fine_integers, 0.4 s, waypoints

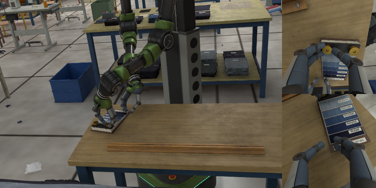R 418 151 889, 63 17 -76, 27 -96 0, 24, tips 0 -21 145, 12 20 147, -12 20 146. L 584 203 904, -1 4 -100, 41 -91 -4, 14, tips 0 14 144, 12 -18 146, -12 -17 146. Base. Camera 1219 1368 1670, -53 -73 -44, -77 63 -12
41814,15064,88870,-28363,-3929,-10492,2409,0,-2112,14541,1152,1998,14696,-1152,2014,14640,58409,20259,90388,-30363,-6484,56,1414,0,1384,14354,1151,-1781,14633,-1152,-1700,14611,0,0,0

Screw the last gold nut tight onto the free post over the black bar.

41676,14848,88339,-28404,-3923,-10358,2926,0,-2136,14548,1152,1989,14701,-1151,3000,14928,58394,20206,90186,-31065,2067,20,0,0,-1408,12676,1151,930,13389,-1151,794,13484,-9,7,2
